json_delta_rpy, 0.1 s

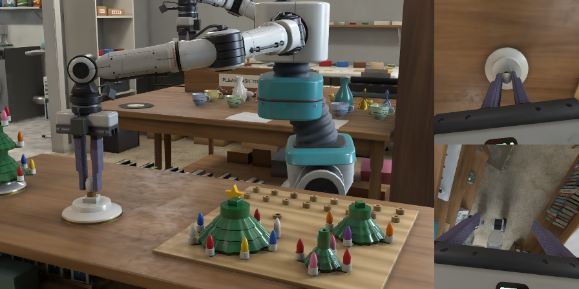R 404 -176 1032, 0 0 -100, 0 -100 0, 128. L 457 601 834, 0 0 -100, -99 12 0, 22. Base. Camera -22 1732 1203, 16 -96 -23, -99 -17 0

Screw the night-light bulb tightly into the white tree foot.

{"left": {"position": {"x": -0.5, "y": 0.3, "z": 0.0}, "rotation": {"roll": 0.0, "pitch": 0.0, "yaw": -5.2}, "grip": 0.16}}
